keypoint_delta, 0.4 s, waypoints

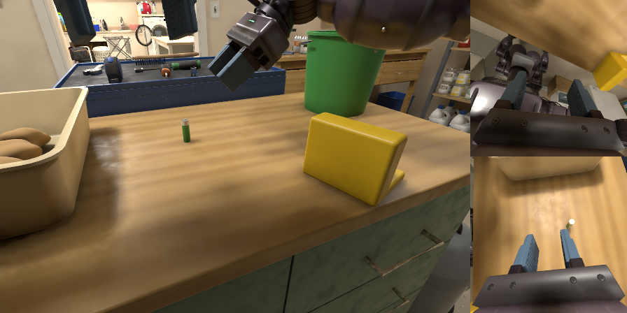R -18 77 424, -70 68 -20, -38 -13 91, 38. L -78 -1 217, 13 98 -15, 77 0 64, 68. Camera 221, 0 48 87, 100 0 0

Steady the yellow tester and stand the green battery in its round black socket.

R434570529457469525491484535 L500500500500501500500501500
